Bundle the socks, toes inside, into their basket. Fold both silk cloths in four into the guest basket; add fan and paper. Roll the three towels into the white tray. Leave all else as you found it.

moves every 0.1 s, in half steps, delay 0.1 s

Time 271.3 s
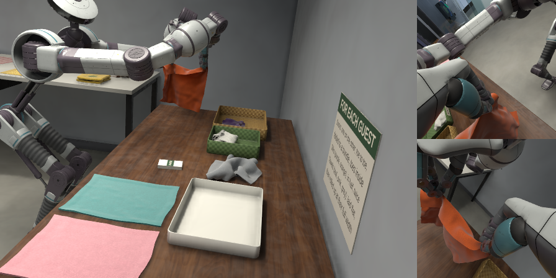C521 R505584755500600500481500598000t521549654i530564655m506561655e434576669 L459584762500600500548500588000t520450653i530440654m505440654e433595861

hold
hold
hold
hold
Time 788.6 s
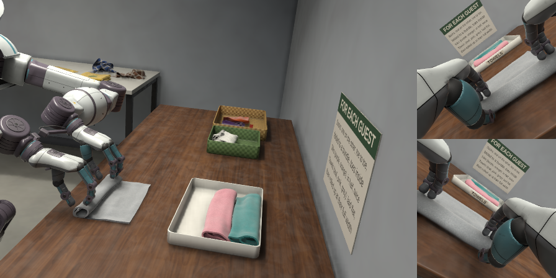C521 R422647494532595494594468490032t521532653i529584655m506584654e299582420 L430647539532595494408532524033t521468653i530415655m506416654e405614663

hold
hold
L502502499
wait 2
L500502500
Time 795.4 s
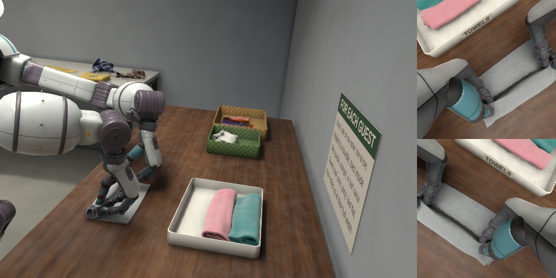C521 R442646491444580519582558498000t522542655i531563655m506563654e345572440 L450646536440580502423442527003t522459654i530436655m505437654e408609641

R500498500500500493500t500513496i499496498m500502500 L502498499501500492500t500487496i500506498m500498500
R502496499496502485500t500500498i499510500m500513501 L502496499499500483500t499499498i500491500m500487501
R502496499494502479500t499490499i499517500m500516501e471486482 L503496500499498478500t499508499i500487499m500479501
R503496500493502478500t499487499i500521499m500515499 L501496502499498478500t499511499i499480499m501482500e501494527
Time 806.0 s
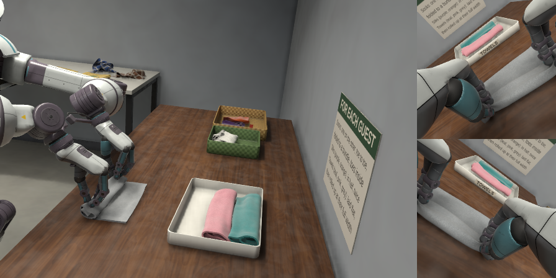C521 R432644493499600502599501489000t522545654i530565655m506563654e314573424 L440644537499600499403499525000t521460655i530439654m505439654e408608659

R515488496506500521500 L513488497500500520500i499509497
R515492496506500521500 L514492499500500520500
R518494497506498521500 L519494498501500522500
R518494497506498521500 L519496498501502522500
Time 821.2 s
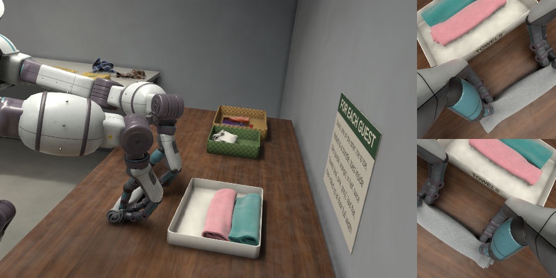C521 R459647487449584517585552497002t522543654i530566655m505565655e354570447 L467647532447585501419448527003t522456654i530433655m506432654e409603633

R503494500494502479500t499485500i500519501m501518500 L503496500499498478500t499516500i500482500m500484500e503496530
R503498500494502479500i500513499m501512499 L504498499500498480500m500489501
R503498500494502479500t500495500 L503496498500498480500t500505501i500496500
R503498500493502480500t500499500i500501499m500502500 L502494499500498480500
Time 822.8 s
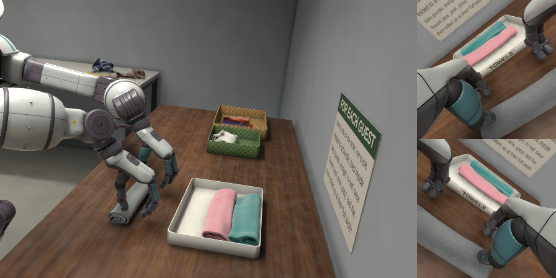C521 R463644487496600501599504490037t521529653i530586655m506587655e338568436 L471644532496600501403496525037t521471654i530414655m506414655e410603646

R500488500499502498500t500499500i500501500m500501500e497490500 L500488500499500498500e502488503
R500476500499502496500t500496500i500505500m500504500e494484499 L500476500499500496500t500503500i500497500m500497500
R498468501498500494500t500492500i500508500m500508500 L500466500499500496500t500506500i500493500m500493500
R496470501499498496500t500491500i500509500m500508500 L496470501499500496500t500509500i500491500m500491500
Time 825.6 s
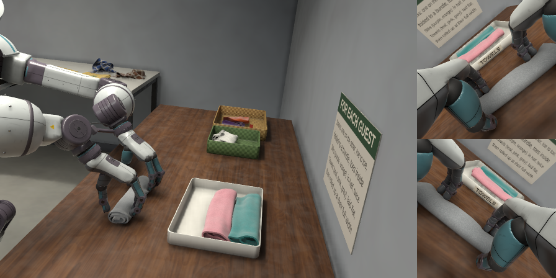C521 R452648492505600499600495497057t521520653i530596655m506596655e329571430 L459649533505600499406505533056t521480654i530404655m506404655e408607655

Rt500506500i500496500m500496500 Lt501493500i500504500m500504500
Rt500508500i500492500m500492500 Lt501491500i500508500m500508500
Ri500489500m500494500 Li500506500m500506500
Rt500505500i500494500m500494500 Lt500494500i500506500m500506500
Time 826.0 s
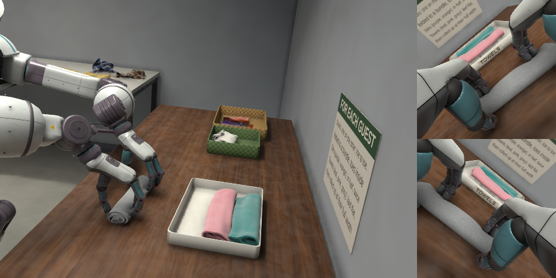C521 R452648492505600499600495497046t521525653i530591655m506591655e329571430 L459649533505600499406505533044t522474654i530409655m506409655e408607655

Rt500504500i500496500m500495500 Lt500498499i500502499m500501499
Rt500501499i500497499m500498499 Lt500493498i500506499m500503499
Rt501507499i500493499m500497499 Lt500489497i500508498m500504498
Rt501512498i500490498m500496499 Lt501488497i500509498m500505499
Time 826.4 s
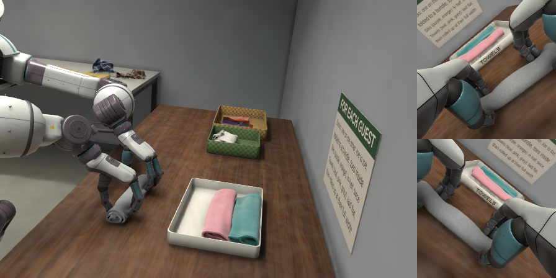C521 R452648492505600499600495497037t521529653i530586655m506586655e329571430 L459649533505600499406505533036t522469653i530413654m506412654e408607655

Rt501513498i500491498m500496499 Li500506499
Ri500493498m500496499
Rt500502500i500496500 Lt500498500
Rt500498500i500499500m500499500 Lt500501501i500501500
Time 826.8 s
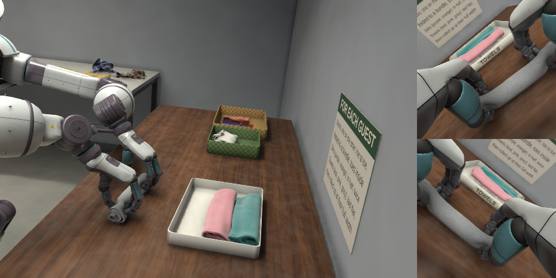C521 R452648492505600499600495497021t522540651i530578653m506583653e329571430 L459649533505600499406505533021t522459651i530420653m506417653e408607655

Rt499497501m500499501 Lt499503502i500499501m500500501
Ri500499500
Rt500498501i500499501 Lt499502501m500501501
hold
Rt500499500
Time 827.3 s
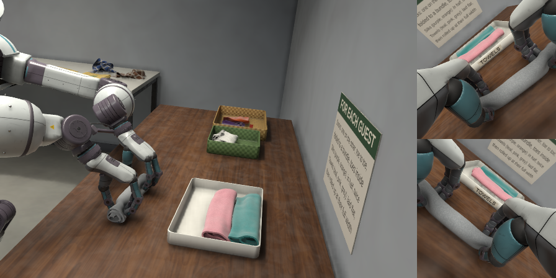C521 R452648492505600499600495497024t522536653i530579654m506582654e329571430 L459649533505600499406505533025t522463653i530419654m506416654e408607655

Rm500499500 Lt500501500m500501500
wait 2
R500482500 L500482500e503484500
R502462499 L502462499e504474499
R506452498 L506452498e506468498
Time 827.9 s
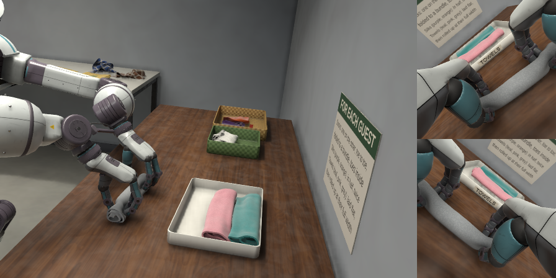C521 R452647492504600499600496497025t522535653i530578655m506581654e328570430 L459648533504600499406504533026t522465653i530419654m506418654e408606655

R509458498 L509458498e505476494
R514460499 L513460497
R516460498 L513458497
R513460497 L513460497
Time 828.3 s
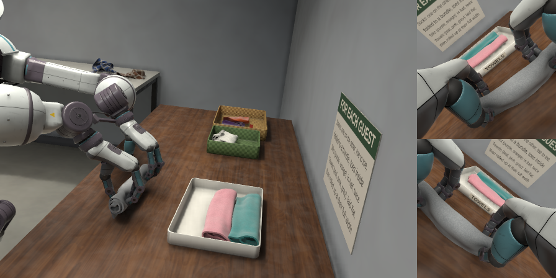C521 R454637491505600499600495497025t522534653i530578655m506581654e329566431 L461638532505600499406505533026t522465653i530419654m506418654e410600653

R513460497e504482505 L514462499
R522464496e513478510 L525464496t500501500
R535468493 L534468494
R542470493 L542470493501500502500
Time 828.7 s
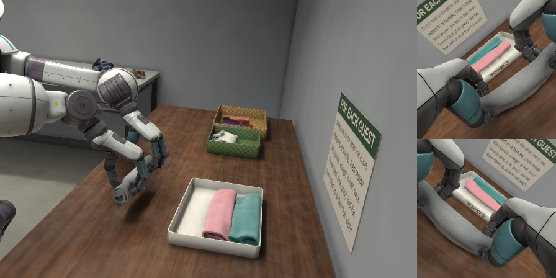C521 R457630491504600499600495497025t522534653i530578655m506581654e331563433 L465630531504600499406505533026t522465653i530419654m506418654e410596651

R542474493500500503500 L540474492
R541472491 L540470492
R538472494 L538472494498500501500e504478482
R522482496500500500500 L525482496
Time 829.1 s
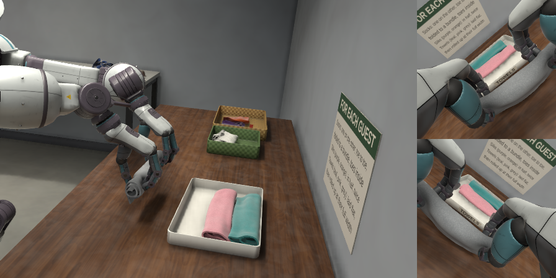C521 R465625489503600499600497498025t522534653i530578655m506581654e336561436 L472625530503600500406503533027t522466653i530419654m506418654e411593647

R509492498
L500498500
hold
hold
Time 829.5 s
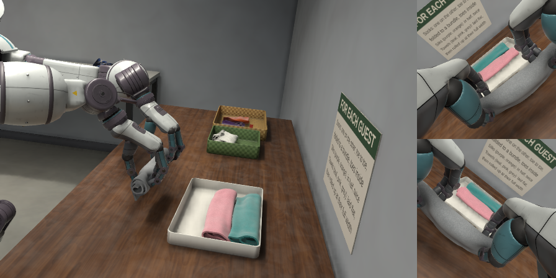C521 R468622489503600500600497498025t522534653i530578655m506581654e338561437 L476623529502600499406503533027t522466653i530419654m506418654e411591646

hold
hold
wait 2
R522500496e517492512 L522498496
R545498493501500502500 L544498492
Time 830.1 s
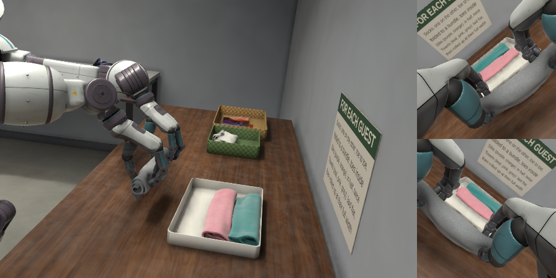C521 R468622489503600499600497498025t522534653i530578655m506581654e339560438 L476623530503600499406503533027t522466653i530419654m506418654e411591645

R558496491 L558498491501500502500
R558500491 L558500491
R557498492498500501500 L557496489
R556498490e544498534 L556496490500500500500
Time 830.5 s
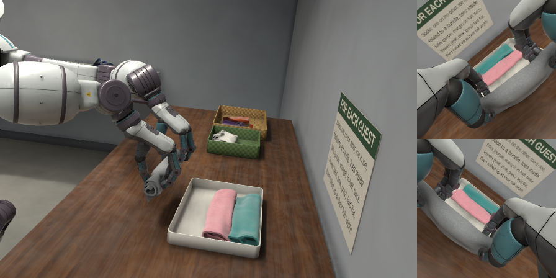C521 R480622487502600500600498498025t522534653i530578655m506581654e348561444 L487622528501600500406501533027t522466653i530419654m506418654e411589637

R556500490500500500500 L556502490
R556506490500500500500 L556508490500500500500
R556514490 L556514490
R558512491500500500500 L557514489500500500500e494490452
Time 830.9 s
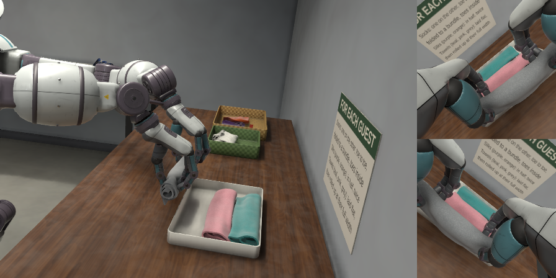C521 R489622485500600500600500498025t522534653i530578655m506581654e354562449 L497622526500600500406500533027t522466653i530419654m506418654e411588630

R557512489 L557512489e491486446
R554512491500500500500 L556512490
R547518492e536516538 L547520492499500498500
R540530492e531516534 L538532494e492496453
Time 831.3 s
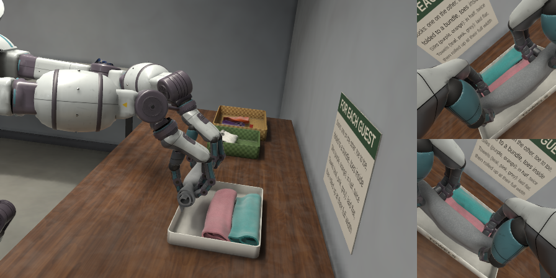C521 R502625483499600501600501498025t522534653i530578655m506581654e366566459 L510626523499600501406499533027t522466653i530419654m506418654e408585615

R535536493 L535538493e490492454
R531536494 L532534493e488490454
R519524495 L522522496
hold
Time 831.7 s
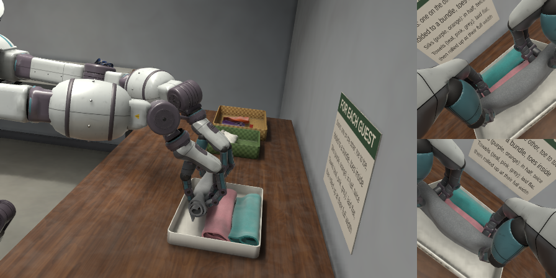C521 R509632481499600501600501498025t522534653i530578655m506581654e371570465 L516633522499600500406499534027t522466653i530419654m506418654e406584606

hold
hold
hold
hold
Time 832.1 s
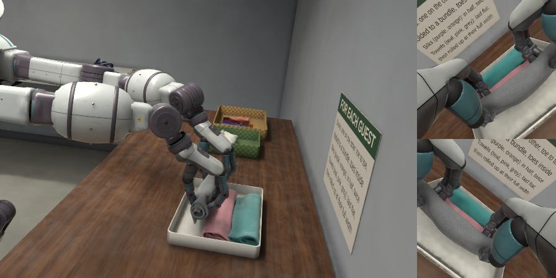C521 R509632481500600500600500498025t522534653i530578655m506581654e371570465 L517633522500600500406500533027t522466653i530419654m506418654e406584606

hold
hold
R500500500
L500500500
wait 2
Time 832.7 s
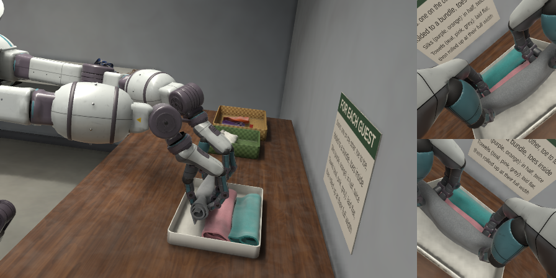C521 R509632481500600500600500498025t522534653i530578655m506581654e371570465 L517633522500600500406500533027t522466653i530419654m506418654e406584606

hold
R500504500 L500506500
R500510500 L500512500
R502516499 L502516499
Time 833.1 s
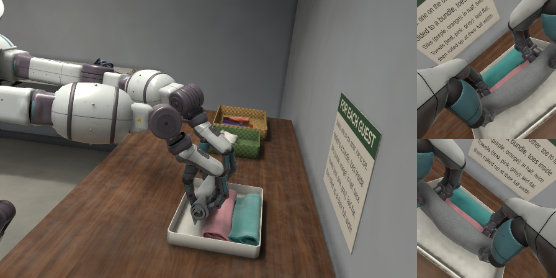C521 R509633481500600500600500498025t522534653i530578655m506581654e371571465 L517634522500600500406500533027t522466653i530419654m506418654e406584606

R502516499 L500514500
R496516501 L496516501
R491516502 L491518504
R487518503 L487520503
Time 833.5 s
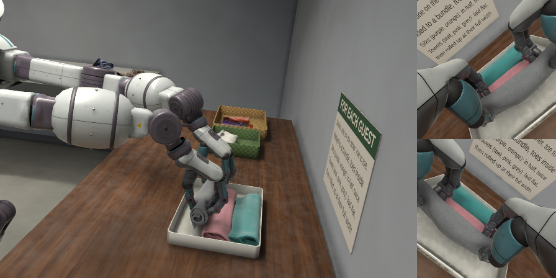C521 R509637481500600500600500498025t522534653i530578655m506581654e370572464 L516637522500600500406500533027t522466653i530419654m506418654e406587608

R487518503 L488518504
R485518504501500502500 L487518503500500503500
R485516504500500503500 L485516504
R484516502500500503500 L482516503500500503500
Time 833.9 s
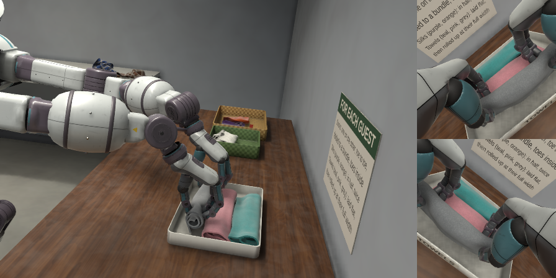C521 R506640482499600500600501498025t522534653i530578655m506581654e368573461 L513641523499600500406499533027t522466653i530419654m506418654e407590612

R482516503501500504500 L482516503500500503500
R482514503 L484514502501500504500
R484514502501500504500 L487514503502500506500
R487514503501500504500e495496496 L487512503502500506500
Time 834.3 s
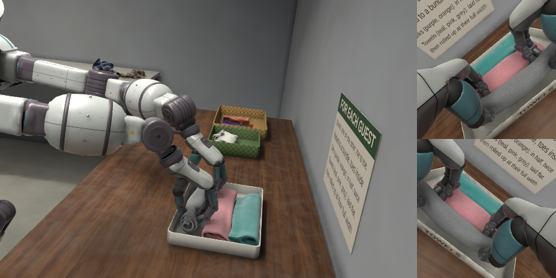C521 R503643482497600500600503498025t522534653i530578655m506581654e367574460 L510644523497600500406497533027t522466653i530419654m506418654e408591615

R488514501502500506500 L487514503500500507500
R496514501502500509500 L494514502502500509500
R500516500503500513500 L500516500501500512500
R503514500 L503512498
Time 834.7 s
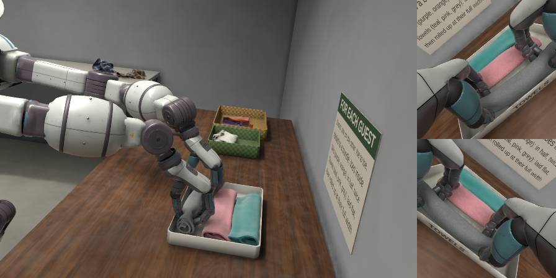C521 R501646483491600502600509498024t522536652i530578655m506581654e369575461 L508647524491600502406491533027t522466653i530419654m506418654e407592613

R502508499
L500502500i500499500
hold
hold
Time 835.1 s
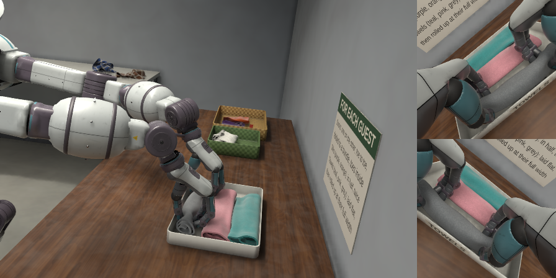C521 R501647483489599502599511498023t522536652i530578655m506581654e369575462 L508648523489599501406490533027t522466653i530419654m506418654e407592611

R502500499500500503500 L503502500501500502500
R504500499t500497501i500503500m500502500 L504502499501500504500t500501500i500498500m500498500
R506500501501500504500t500494501i500507500m500506500 L504500499502500506500t500505500i500495500m500495500
R504500499501500504500t500492501i500510500m500508500 L504500499t500507500i500493500m500493500
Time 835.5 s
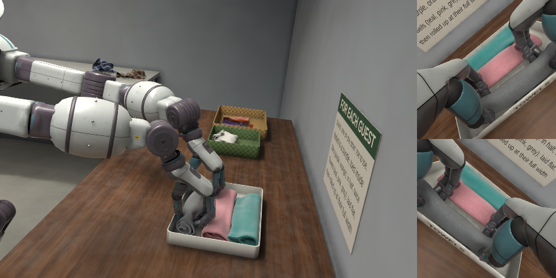C521 R501647483488599502599512498027t522534653i530579655m506582654e370575463 L509648524487599502406488533029t522466653i530418654m506417654e406592609

R504498499501500504500t500493500i500508500 L506498498501500504500t500507500i500494500
R504498499501500504500t500493500i500505500 L507498500501500504500t500504500
R504498499501500504500 L505496496501500504500
R504500499501500504500t500495500 L504496499502500503500
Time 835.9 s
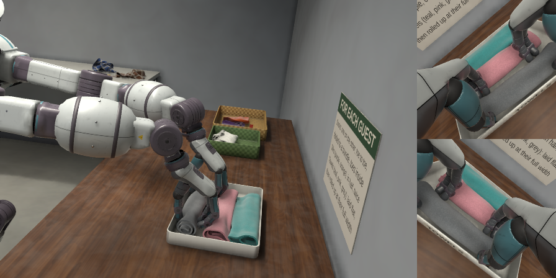C521 R502647483484599503599516498041t521528653i530589655m506589654e373576467 L510647523484599503407484533042t521473653i530411654m506411654e404589601

hold
hold
hold
R500498500t500498500 L500500500
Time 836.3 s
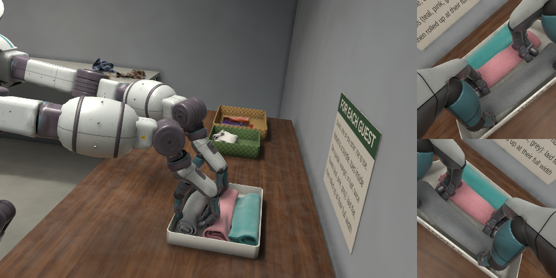C521 R503647483483598503599517498043t521526653i530589655m506589654e374577468 L510647523483598503407483533042t521473653i530411654m506411654e403588597

hold
hold
Rt500499501
R500498500t500500501
L498498501
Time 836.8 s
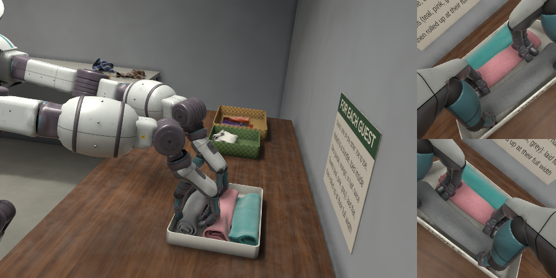C521 R503646483483598503599517498044t521525653i530589655m506589654e374576468 L510647523483598503407483533042t521473653i530411654m506411654e402588597

hold
Rt500501500 L500500500
L499502498498500501500
L499500498
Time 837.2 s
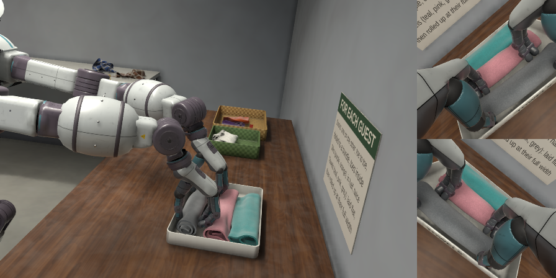C521 R503646483483599503599517498043t521526654i530589655m506589654e374576468 L510647523483598503407483533042t521473653i530411654m506411654e403588598

hold
R500498500 L502498499
R502488499500500503500 L506488498501500502500
R503478498501500504500 L503478498
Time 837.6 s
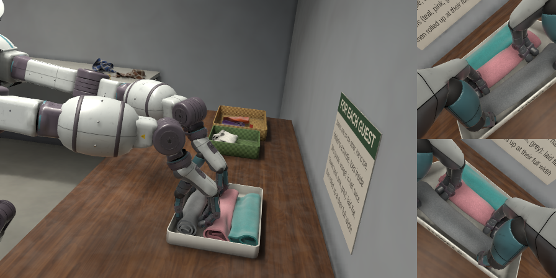C521 R503645482482598503598518498043t521526654i530589655m506589654e374576468 L511646523482598503407482533042t521473653i530411654m506411654e401587594

R503472500501500502500 L500472497
R501476502499500498500 L501476504500500497500
R501478504499500496500 L501478502
R502478499498500494500 L502478503499500496500
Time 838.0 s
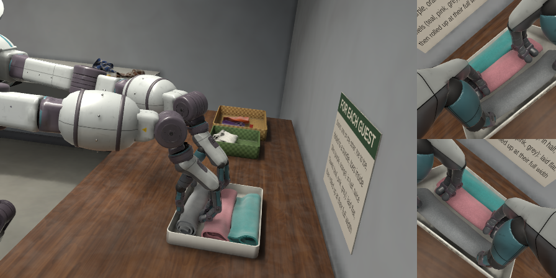C521 R503640483483598503598517498043t521526654i530589655m506589654e374574469 L511641524483598503407483533042t521473653i530411654m506411654e402585596

R503474498498500491500e486478485 L502474496498500491500
R505472496499500488500 L504472499497500487500e525498562
R506470501497500487500 L506472501496500485500
R507470500496500485500 L507470500496500485500
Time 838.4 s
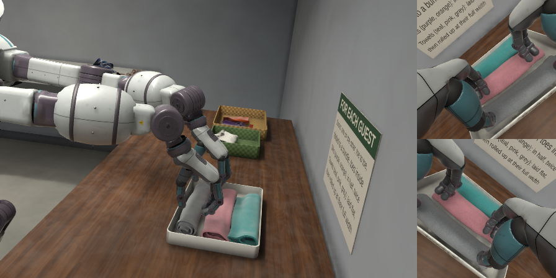C521 R504636482489599502599511498043t521526654i530589655m506589654e372571466 L512637523490599502406489533042t521473653i530411654m506411654e405585603

R507472500498500484500 L508470497497500487500e508488537
R506474498499500486500 L508472497497500487500e509478531
R504482499 L503482498
hold
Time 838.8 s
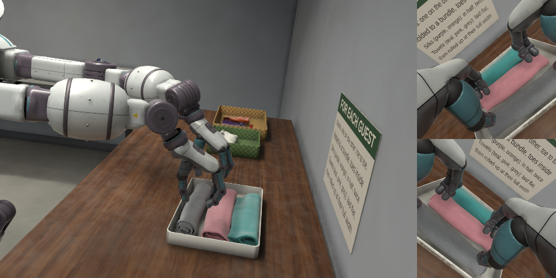C521 R506629482499600500600501498043t521526654i530589655m506589654e368568462 L514630522500600501406500533042t521473653i530411654m506411654e408581612

L501500502
hold
hold
hold
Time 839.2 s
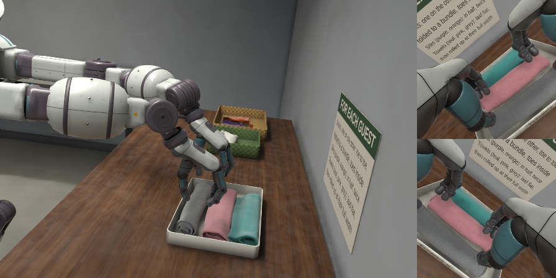C521 R506630482499600500600501498043t521526654i530589655m506589654e368568462 L514631523499600500406499533042t521473653i530411654m506411654e408581612

L498498501
R500500503 L500500503 B500499500
R499500506 L500500507 B501497500
R499500508 L499500508 B501496500
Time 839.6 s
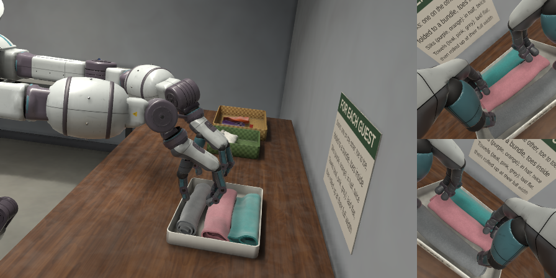C521 R506630482499600500600501498043t521526654i530589655m506589654e368568462 L514630523499600500406499533042t521473653i530411654m506411654e408581613

R497500510 L497500510 B502495500
R497502512 L497502512 B502493500
R498500517 L499500518 B503492500
R496502518 L496500518 B503491500
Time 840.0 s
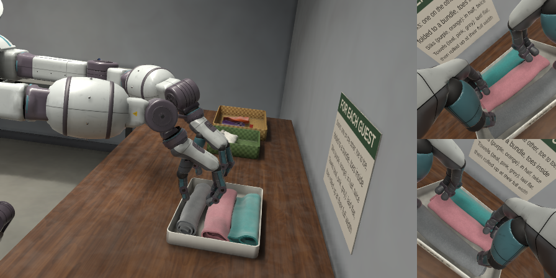C521 R506629482499600500600501498043t521526654i530589655m506589654e369568459 L514630523500600500406500533042t521473653i530411654m506411654e409582614

R496500521 L496500521 B504490500
R495500524 L495502524 B504489500
R495500526 L494500525 B504488500
R493500528 L493500528 B505487500
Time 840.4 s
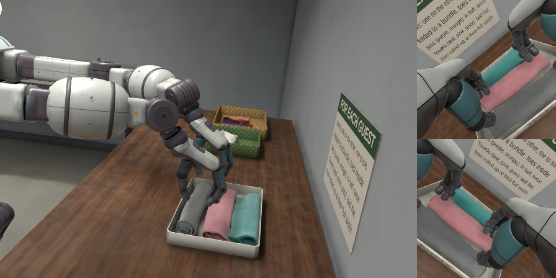C521 R506630482499600500600501498043t521526654i530589655m506589654e369567456 L514630523500600500406500533042t521473653i530411654m506411654e411582616

R493500530e500490503 L495500529 B505485500
R495500529e501488504 L496502531 B505485500
R493500530e501488504 L494502532e505496539 B505484500
R493500533 L494500535 B506484500
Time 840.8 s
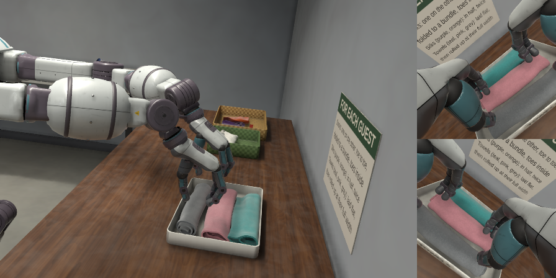C521 R506630482499600500600501498043t521526654i530589655m506589654e371565449 L513631523500600500406500533042t521473653i530411654m506411654e414583619

R494498535 L494498535 B506484500
R494502535500500500500 L493502533 B506484500
R494500535 L494502535 B506483500
R492500536 L494498535 B506483500
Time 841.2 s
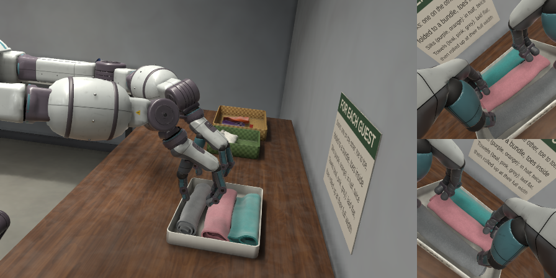C521 R506629482500600500600500498043t521526654i530589655m506589654e373564443 L514630523500600500406500533042t521473653i530411654m506411654e416583620

R492500536 L492500536 B506483500
R493500533e503488508 L491500534 B506483500
R494500535 L494500535 B506483500
R494500532 L494500532 B505484500
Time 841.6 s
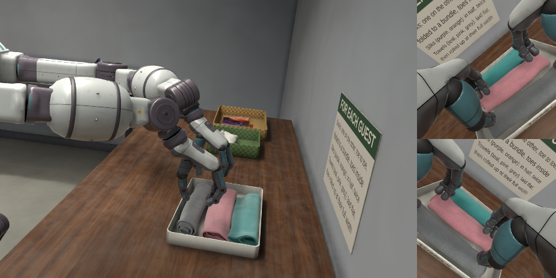C521 R506629482500600500600500498043t521526654i530589655m506589654e375562437 L514630523500600500406500533042t521473653i530411654m506411654e417583621

R494500532 L494500532e497496535 B505485500
R493498530 L493500530 B505485500
R493498530 L495498529 B505485500
R493500528 L493502528 B505486500
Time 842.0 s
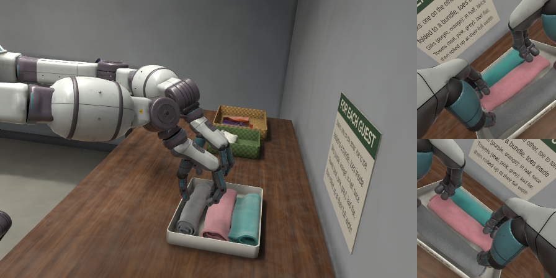C521 R506629482499600500600501498043t521526654i530589655m506589654e377561432 L513630523500600500406500533042t521473653i530411654m506411654e417583621

R495502526 L495500526 B505488500
R497500525 L497500525 B504489500
R495500524 L497502522 B503490500
R496500518e503492508 L496500521 B503490500
